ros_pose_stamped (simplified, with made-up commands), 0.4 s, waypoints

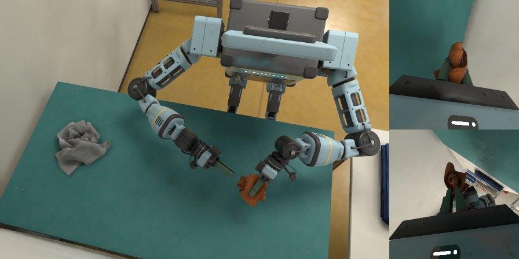R 546 -68 972, 42 90 -14, -66 20 -72, 8. L 597 26 952, 74 -43 -52, 52 -12 85, 19. Base. Camera 901 -79 2106, -40 -12 -91, -21 98 -4
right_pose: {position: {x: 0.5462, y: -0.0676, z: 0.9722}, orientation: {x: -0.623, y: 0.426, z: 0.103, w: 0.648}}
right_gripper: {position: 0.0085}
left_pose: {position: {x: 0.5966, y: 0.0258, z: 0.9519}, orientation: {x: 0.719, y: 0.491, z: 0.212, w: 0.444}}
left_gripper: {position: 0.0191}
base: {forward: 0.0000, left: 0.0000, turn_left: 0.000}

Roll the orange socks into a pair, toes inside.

right_pose: {position: {x: 0.5434, y: -0.0731, z: 0.9730}, orientation: {x: -0.621, y: 0.425, z: 0.104, w: 0.650}}
right_gripper: {position: 0.0092}
left_pose: {position: {x: 0.5968, y: 0.0260, z: 0.9516}, orientation: {x: 0.719, y: 0.491, z: 0.211, w: 0.444}}
left_gripper: {position: 0.0107}
base: {forward: 0.0002, left: 0.0000, turn_left: 0.000}
